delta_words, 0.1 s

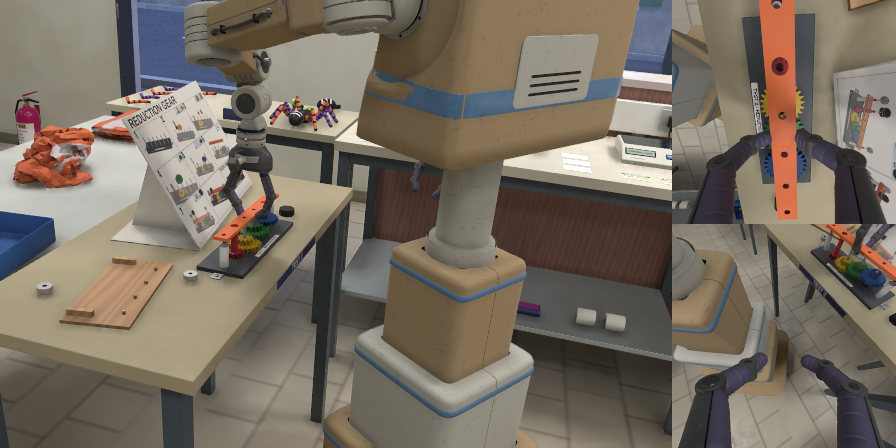R 231 463 1312, -47 77 -43, -67 1 74, 38, tips 0 -27 146, 0 27 146. L -147 516 1250, 0 100 -1, -96 0 28, 23, tips 0 19 145, 0 -20 145. Base. Camera 594, 3 39 92, 100 -7 0

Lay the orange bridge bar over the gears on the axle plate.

R right 0 open 1t500500500i500500500 L down 4 away 1 tipaway 0 close 14t500481491i500529486 B500500500
